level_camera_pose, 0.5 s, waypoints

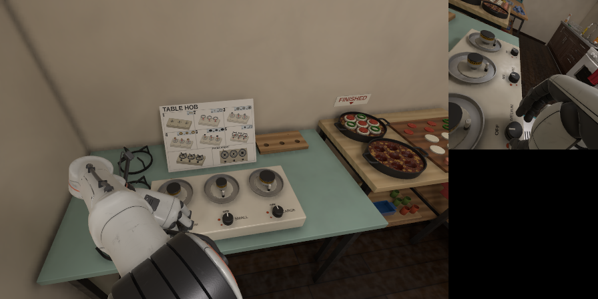R -165 640 365, 4 99 13, 98 -1 -21, 43, tips 21 34 176, 34 99 177, 9 99 178, -14 57 93, -30 56 84. Base. Camera 762, 0 67 74, 100 0 0
R459660341504599513598499479043t500500500i500500500m500500500r500500500l500500500 B500500500

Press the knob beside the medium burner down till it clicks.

R468660340500600501598500479043
